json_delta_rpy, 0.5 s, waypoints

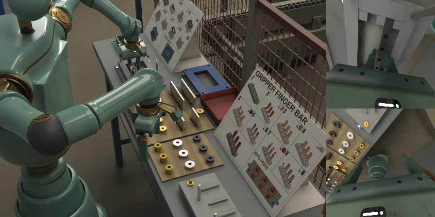R 472 -246 220, 0 -1 -100, -17 -98 1, 110. L 317 435 32, 1 0 -100, -91 -42 -1, 25. Base. Camera 607 -1144 1041, -8 79 -61, 100 9 -2

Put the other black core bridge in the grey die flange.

{"left": {"position": {"x": 0.5, "y": -2.0, "z": 24.2}, "rotation": {"roll": -0.1, "pitch": 0.0, "yaw": 0.0}, "grip": 0.20}}
